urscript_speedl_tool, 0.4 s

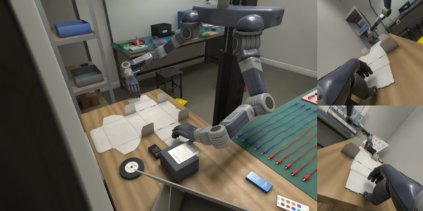R -187 611 1098, 14 91 -39, 31 -41 -86, 37, tips 14 21 124, 21 73 125, 4 73 125, -12 73 122, -28 75 109. L 71 611 657, -28 91 32, 59 42 -69, 36, tips 14 -21 124, 21 -72 126, 4 -73 125, -12 -73 122, -27 -75 109. Base. Camera 637, -4 54 84, 100 7 0

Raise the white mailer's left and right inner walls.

speedl(in_tool([0.000, 0.020, -0.031, 0.00, 0.00, 0.00]), a=5) # right
rq_move(151) # right
set_thumb([0.003, -0.001, -0.001]) # right
set_index([0.000, 0.000, 0.000]) # right
set_middle([0.000, 0.000, 0.000]) # right
set_ring([0.000, 0.000, 0.000]) # right
set_little([0.000, 0.000, 0.000]) # right
speedl(in_tool([0.001, -0.020, -0.032, 0.00, 0.00, 0.00]), a=5) # left
rq_move(153) # left
set_thumb([0.002, -0.001, -0.001]) # left
set_index([0.000, 0.000, 0.000]) # left
set_middle([0.000, 0.000, 0.000]) # left
set_ring([0.000, 0.000, 0.000]) # left
set_little([0.000, 0.000, 0.000]) # left
set_base([0.000, 0.000, 0.000])
